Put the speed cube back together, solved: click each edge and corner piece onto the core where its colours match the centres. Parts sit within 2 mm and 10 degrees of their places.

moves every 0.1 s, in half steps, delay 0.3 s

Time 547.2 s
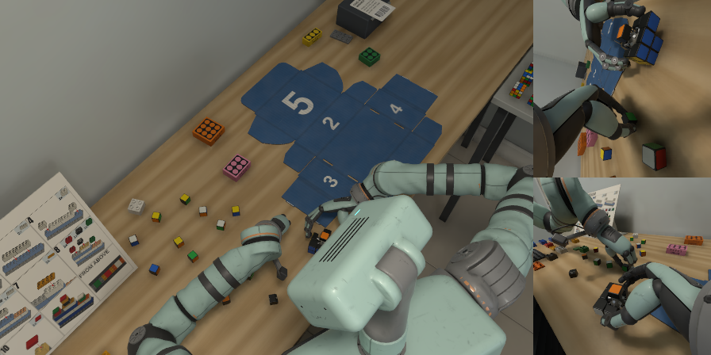C558 R527789388473566430407502537065t512500604i520577606m506577605e630744394 L497796393472594520441500420008t513476605i513448606m505463562e440768318

R496482495524456511500m500499500 L496464501500480500500m500500497
R497490497527454511500 L494486502501472502500t502488497i502511497m500500497
R498494494527454511500 L493510504501470502500
R496494493527454511500 L496524501500482500500m500500497
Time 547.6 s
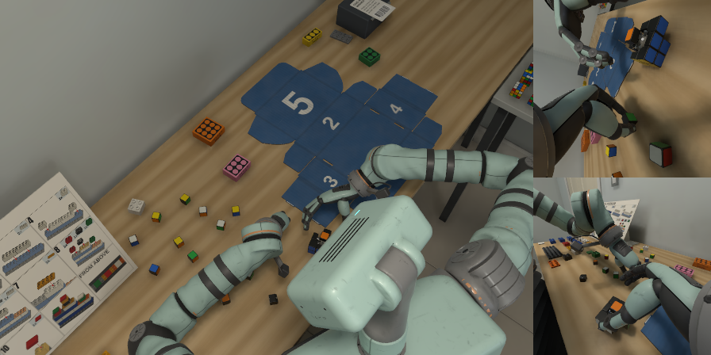C558 R527779388483573434402493518073t512496604i520581605m505582605e628740397 L496792393472594519444500417007t513476605i513449605m505463560e441767320

R498494494527454511500t501501500 L499528498500494500500t501491497i501508497
R498496494527454511500 L499520496t500497499i500503499m500500501
R499496493527454511500 L497508497t500501500i500499500
R499496493527456511500 Lt500501500i500499500
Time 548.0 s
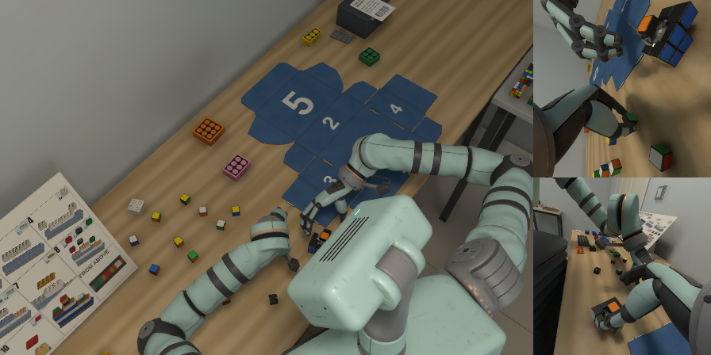C558 R527779388497585447403484480072t512497605i520581605m505581605e621743400 L495793394468594513461500408007t513475605i514449606m505463557e445770321

R499496493527456511500 L502496499t500502500i500498500
R499496493527454511500 L503482497t500502500i500498500
R499496493527454511500 L503464495502500499500t500506500i500493500m500500501
R501504494526456510500 L505456483503506495500i500492500m500500502
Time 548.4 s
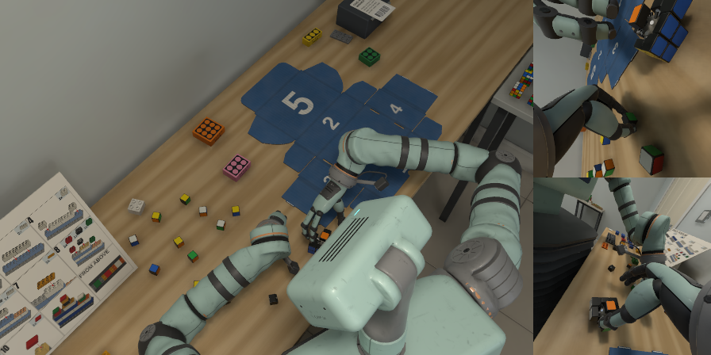C558 R527779388504594467418484444071t513498605i520581605m505581605e614744403 L495796394468594513461500408009t513477605i513448606m505463558e445771320

R501514494524458511500 L504456471507516489500t500503500m500501503
R501532494520466509500 L500468456509530482500
R501546494515476506500 L499482442509540477500m500500502
R499544496507488502500 L497490433505546475500
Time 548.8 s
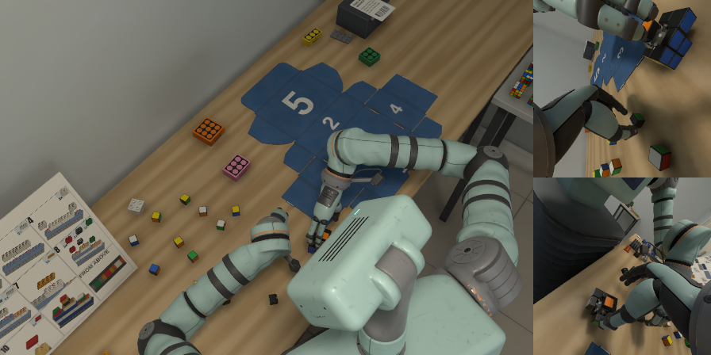C558 R527780388504599488444492417071t513498605i520581605m505581605e608743405 L496790392470594515459502409016t513481605i513442606m505463559e444770320

R499534496t500502500i500498500m500497500 L498492432499550477500
R500520497t500508500i500492500m500491500 L500492433492550484500m500500501
R502508499t500511500i500489500m500488500 L501492435487550490500
Rt500511500i500489500m500488500 L502494436482550497500
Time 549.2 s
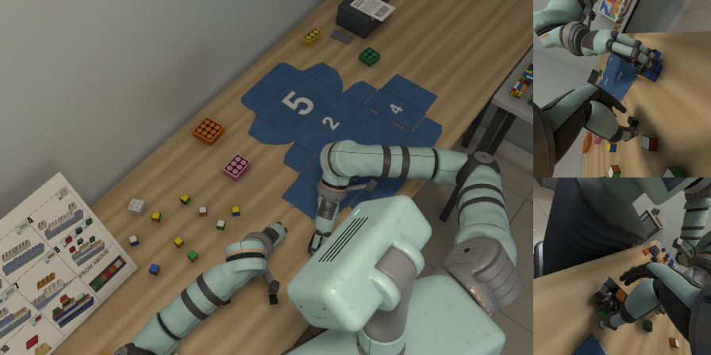C558 R527789387500600499461499408071t513498605i520581605m505581605e605748404 L497786381491596526437515424018t513482605i513439606m505464562e432768307

Rt500511500i500490500m500490500 L502496439477548503500
R502492499t500509500i500497500m500497500 L503498443476544512500
R500486500t501530495i499489499m500488497 L505498449477540516500
R497470500500502500500t504547485i498479496m499479493 L504498463483526511500
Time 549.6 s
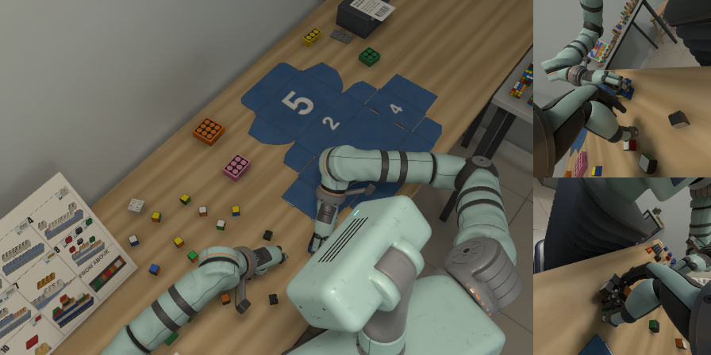C558 R527792387500600499461499408054t513506605i520572606m505571605e605750404 L497785366507598518414515451018t513482605i513439606m505464562e422759300

R496460501500506500500t505551481i498475495m499475492 L502498477491512505500
R497470500t505551479i498472494m499473491 L503498487
L501498494
hold
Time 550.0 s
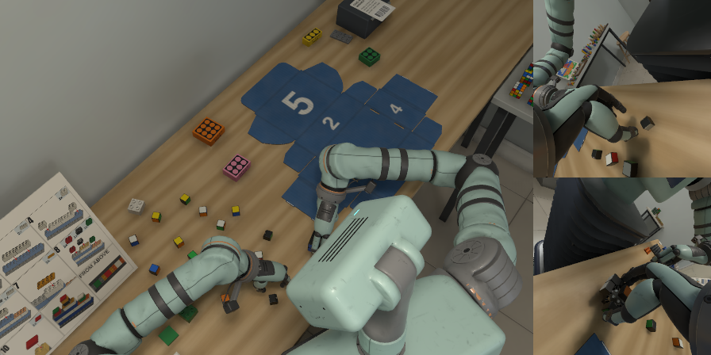C558 R527789388500600499461499408051t513508605i520571606m506571605e605748404 L498785356501600502403501475018t513482605i513439606m505464562e419750305

hold
Rt504546482i499474495m499475492
Rt504542486i499477496m499478494
Rt503538489i499480497m500480495
R500498500t503535491i499481497m500481495
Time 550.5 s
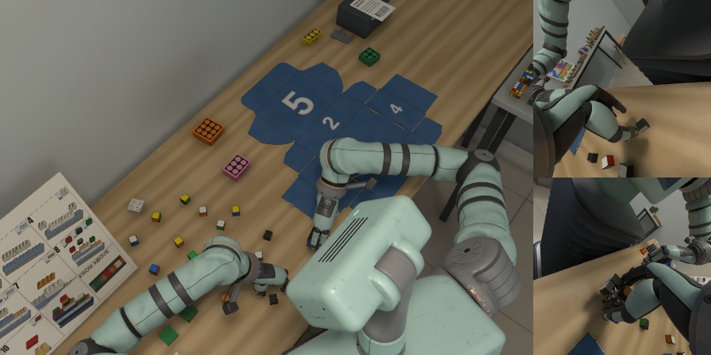C558 R526785388500600499459499409050t513508605i519571606m505571605e605746405 L498785354500600500403500477018t513482605i513439606m505464562e419750305

Rt502534491i499482497m500482495
Rt502533492
Rt502535491
Rt504543486i498478496m499478494
R491490505501510502500t505548482i498475495m499475492
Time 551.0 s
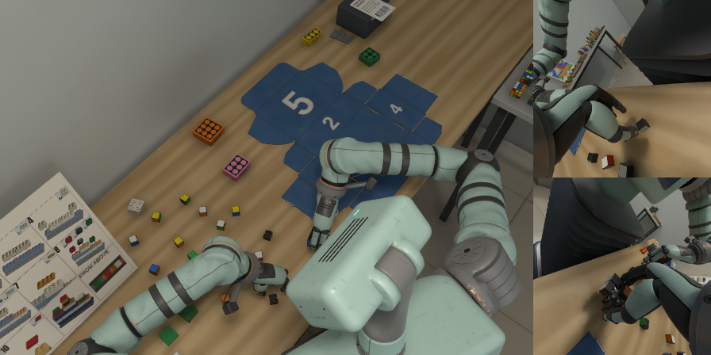C558 R526786388500600499459499409051t513508605i520570605m506571605e605747405 L498785354500600500403500477018t513482605i513439606m505464562e419750305

R474478516500528500500t505549481 L501498494
R461470524500542500500
R452472529502552499500
R450476530500554500500t505547482
R449474529501554502500t504545484i498477495m498477493
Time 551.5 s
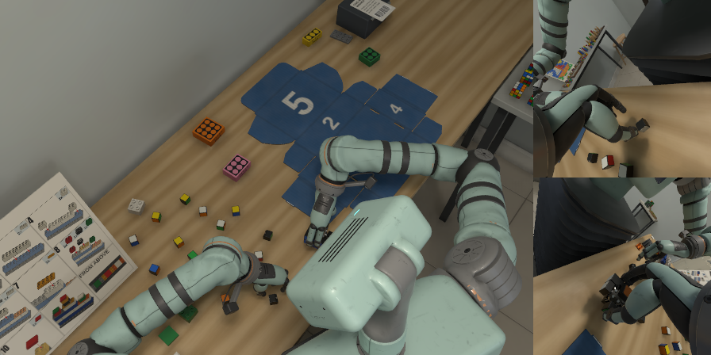C558 R524784390500600499450499413050t513508605i520570605m506570605e605746406 L498785354500600500403500477018t513482605i513439606m505464562e419750305

R447474530501556502500t504542487i498479496m498478494
R448476532501556502500t504540488m498479494
R450476530501554502500t504538489i498481497m499480495
R450476530501556502500t503537490m499481495
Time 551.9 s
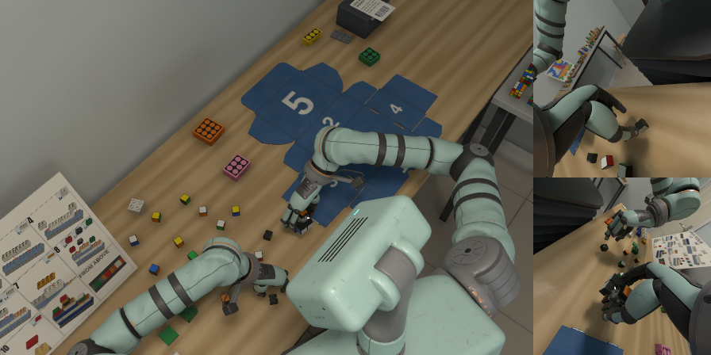C558 R513779397501600500420500440050t513508605i520570605m506570605e601743407 L498785354500600500403500477018t513482605i513439606m505464562e419750305

R447474530501556502500
R447474530501554502500t502538490
R448476532501554502500t502541487i499479496m500479494
R448476532500556500500t503543486i499477496m500478494
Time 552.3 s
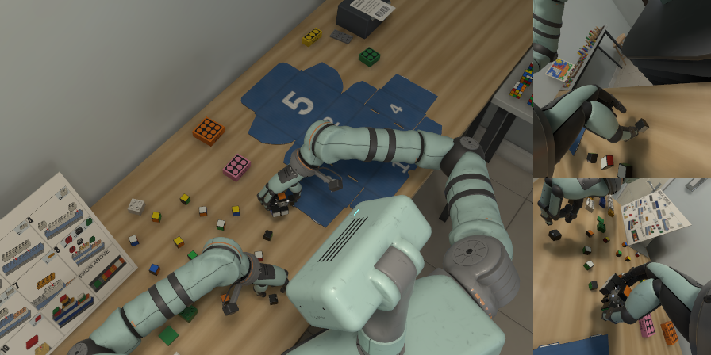C558 R501774404500600500402500478050t514508605i519570605m505570605e595740409 L498785354500600500403500477018t513482605i513439606m505464562e419750305

R455476527500550500500t503545485m500477493
R467482519503538500500t503546483i499476495m500476492
R480500501504524505500
R493524475506510511500t503546484m499476493
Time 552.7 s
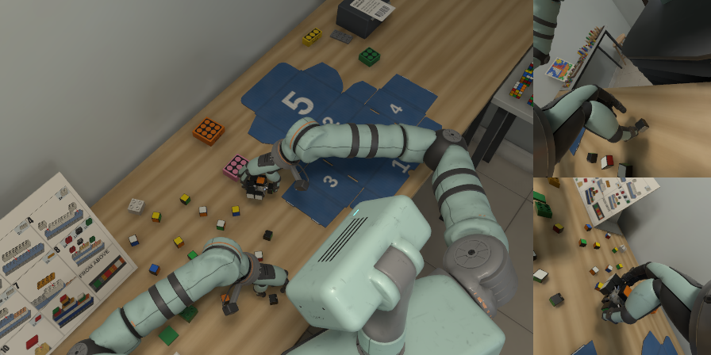C558 R489769411500600499402500520050t514508605i519570605m505570605e585736411 L498785354500600500403500477018t513482605i513439606m505464562e419750305

R502550452506502511500t503545484
R503570433501500502500e496562483
R499568436498500494500t503543486i498478496m499478493
R499546457496500493500t503541488i498479497m499479494
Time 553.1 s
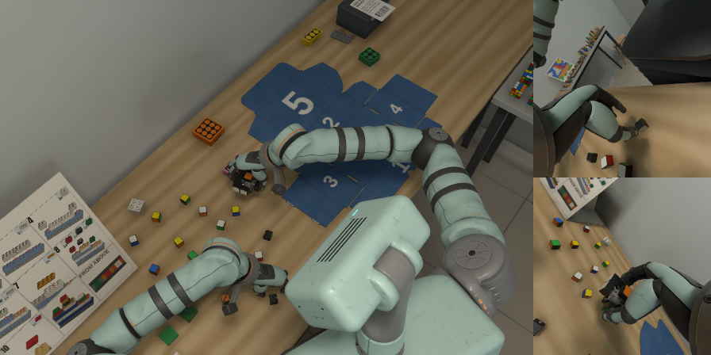C558 R484770412497600501408496539050t513508605i520570605m506570605e580736411 L498785353500600500403500477018t513482605i513439606m505464562e419750305

R501522476496498493500t503539489i498480497m499480495
R503508487i499481497
R502502493t503538489
Rt504541488i499479497m499479494
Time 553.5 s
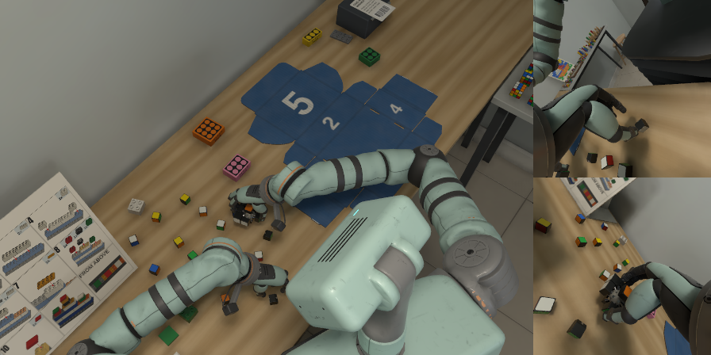C558 R484784400498600501408498539050t513508605i520570605m506570605e578747408 L498785353500600500403500477018t513482605i513439606m505464562e419750305

Rt504542486i498478496m499478493
Rt504544485i498477496m499477493
hold
hold
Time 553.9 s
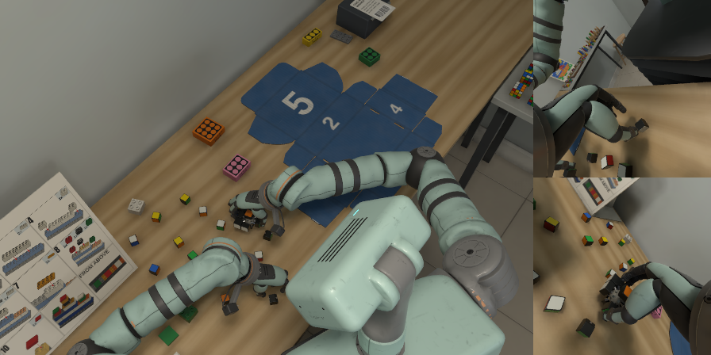C558 R484786398500600500408500538050t513508605i520570605m505570605e578747407 L498785353500600500403500477018t513482605i513439606m505464562e419750305

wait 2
L504496499
hold
L502498499
hold
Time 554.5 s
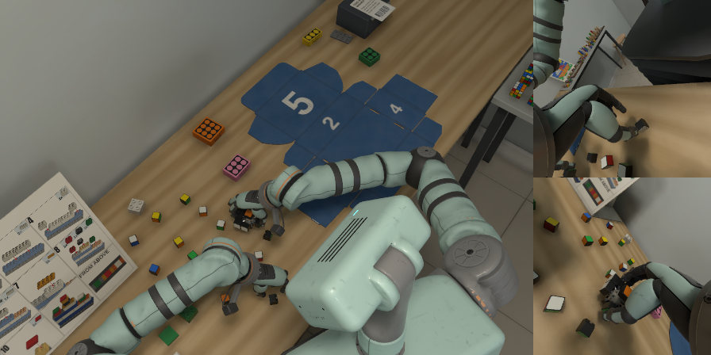C558 R484786398500600500408500538050t513508605i519570605m505570605e578747407 L498785354500600500403500477018t513482605i513439606m505464562e419750305

L502500499
R506506495503498500500 L502512499501502502500
R512516490504496502500 L502526499501504502500
R520520486503496500500 L502536499500506500500
R525520487502496499500 L503540497t500497500i500504500
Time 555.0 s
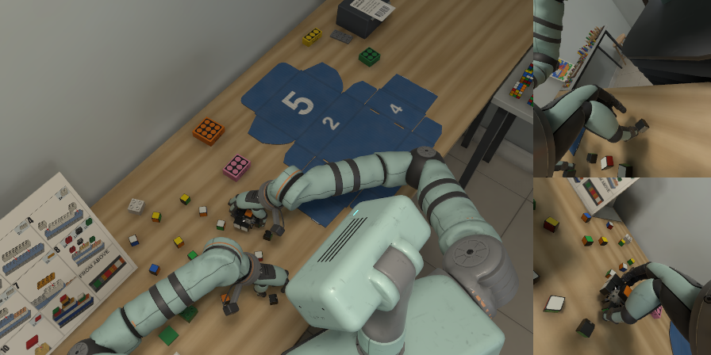C558 R484786398500600500408500538050t513508605i519570605m505570605e578747407 L498786354500600500403500477018t513482605i513439606m505464562e419750305

R524514488 L502530499t500495500i500506500
R521506491 L502518499t500495500i500506500
R515500493503500503500 L502508499t500495500i500507500
R511498494505500509500 L500502497t500496500i500507500
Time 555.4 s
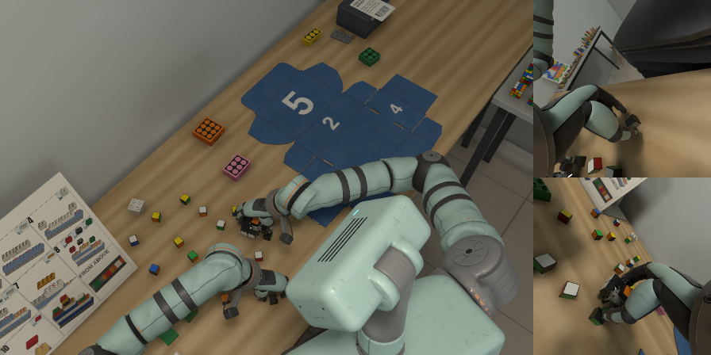C558 R488791396500600502406499535050t513508605i519570605m505570605e581750407 L498794354500600500402500481016t513481605i513440606m505464562e421755304

R513494494508500522500 Lt500496500i500507500
R518490493513500535500 L502494499t500499500i500503499
R522490489518500545500 L503484503t500495499i501506498m500500499
R524492488519500549500 L501472507500494500500t500490497i501510496m500500497
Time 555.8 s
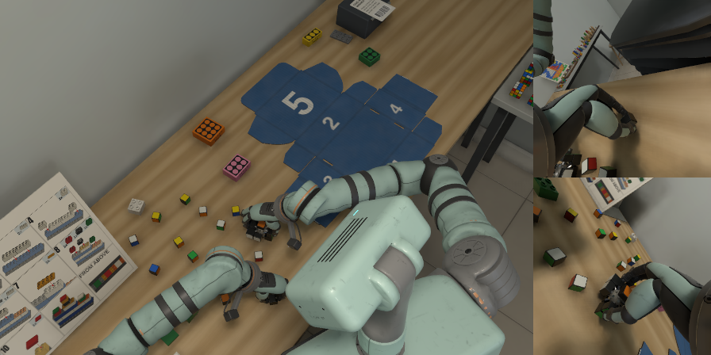C558 R491791395494600505407493535050t513508605i519570605m505570605e586752406 L498796354500600500402500480008t513476605i513447606m505464562e421757303

R524496491518502547500 L496464514500482500500t501488496i502511496
R522500489516500541500 L489460522500472500500m500500497e494484505
R518508490511500527500 L480470529500460500500t501487496i502512496m500500497e493490495
R512516493506500513500 L472482533500448500500e493494488
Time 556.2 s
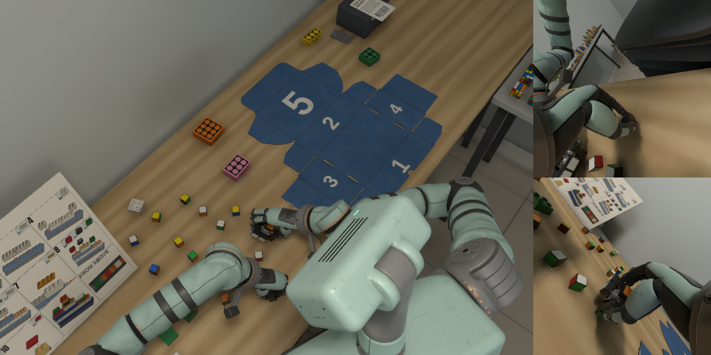C558 R495789394462591517415459532050t513508605i519570605m505570605e601762398 L498792355500600500403500477007t513476605i513449605m505464561e421755304

R507520496 L471488534500444500500t501488497m500500497e494498489
R506524498t504544484i499474495m500474493 L472490533500446500500e497500493
R503524500t505546481i499470494m500471492 L476492527501456502500
R503522500499502498500t505545480m499468491 L482494520501468502500m500500498
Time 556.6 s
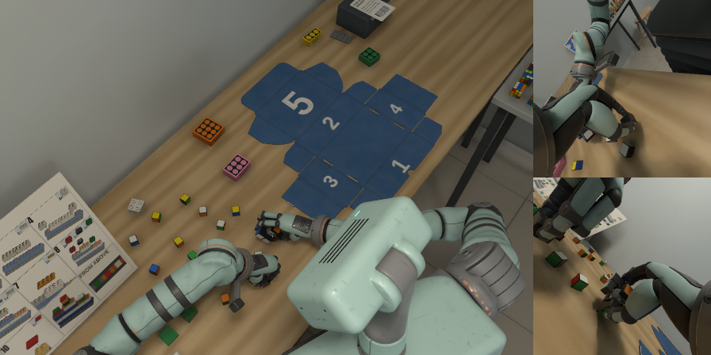C558 R497790392446581523424442528050t513511604i519573605m505573605e612771388 L493787362500600500416500446006t513475604i513449605m506463558e419752303

R501520502 L493494511500482500500
R500516503i497467494
R498506504 L501498502m500499498
R494496505498500494500
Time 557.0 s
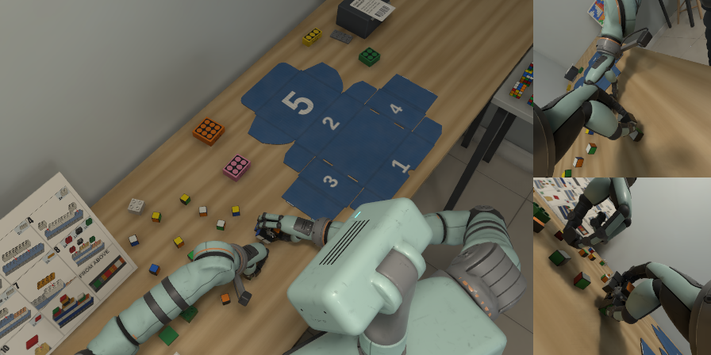C558 R498791392446581524425441529050t511515604i521576605m506577605e613772386 L488786367500600500436500423006t513475604i513449605m506463555e419752302

R488482507494500487500e473470540
R484464508491500479500
R477444516486500467500i498471495m500471491
R472432526483500457500t505545482i498473495m500473492
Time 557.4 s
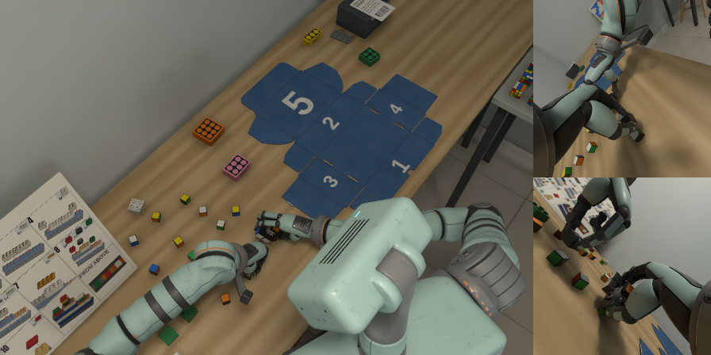C558 R497790392449583522423444530050t512512604i520574605m505575606e612771388 L489786367500600500437500423007t513475604i513449605m506462553e419752302

R466426543481502451500t505544484i499474496m500474493
R461426560476504452500t504542484i499475496m499475493
R466436553480502462500t504541485i499476496m499476493
R475452536486502473500t504541486i498477497m499477494
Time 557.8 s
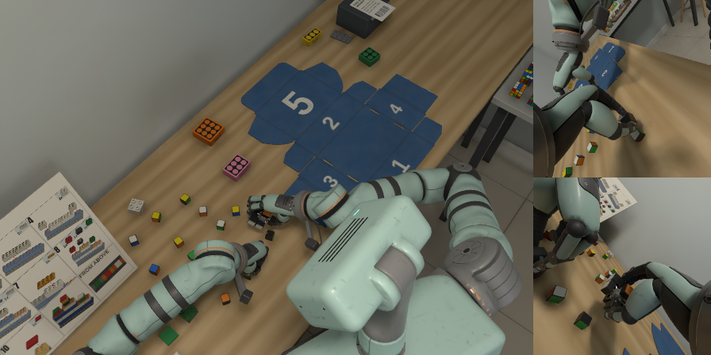C558 R492779398473595513411470535050t512511604i520573605m506573606e598756403 L489786367500600500437500423007t513475604i513449605m506462553e419752302

R488472517491502486500t504540487i498478497
R500488503497500497500
Rt504539487
Ri498479497m499478494
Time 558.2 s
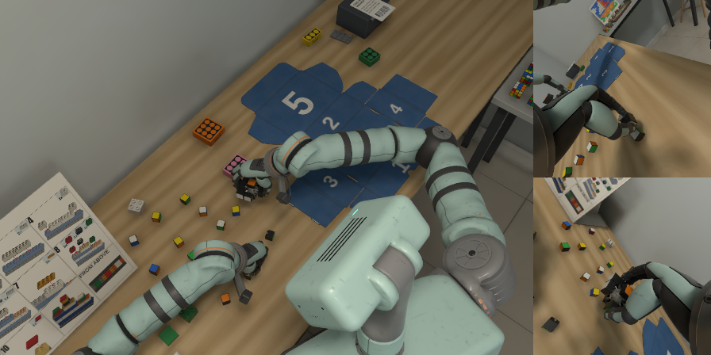C558 R486767408500600500408499539050t511510604i520572605m506573606e581734411 L488786367500600500437500423007t513475604i513449605m506462553e419752302

R501502494t505542486
R500520484t505544484i498477497m499476494
R500542472503498500500
R500564456504498502500
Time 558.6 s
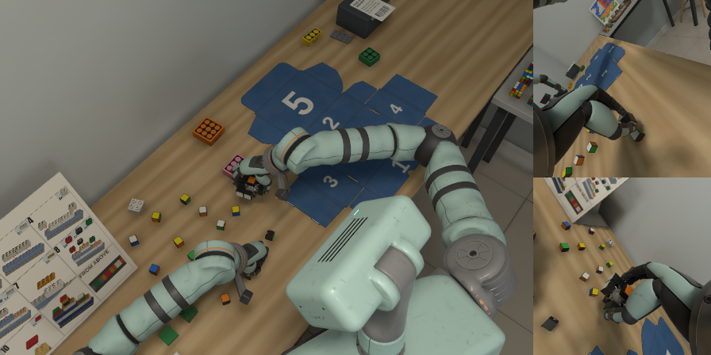C558 R486767408500600500408500539050t511510604i520572605m506573605e581733412 L489786367500600500437500423007t513475604i513449605m506462553e419752302

R501576448504498502500t505545483i498476496m498476493
R501556460504498502500m498475493
R501530476t506545482
R501514489500498500500
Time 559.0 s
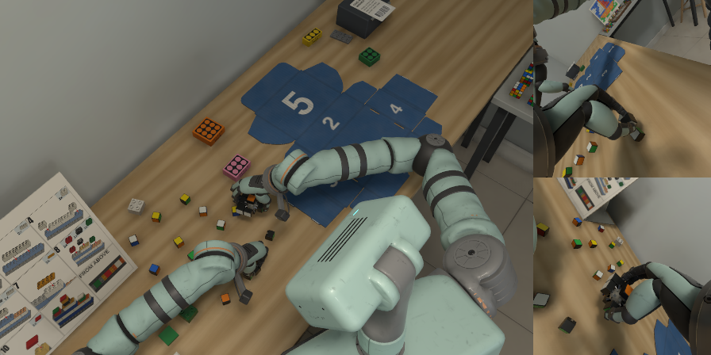C558 R486778401499600502407499538050t511510604i520572605m506573605e580739410 L488786367500600500437500423007t513475604i513449605m506462553e419752302

R501506494
hold
hold
hold
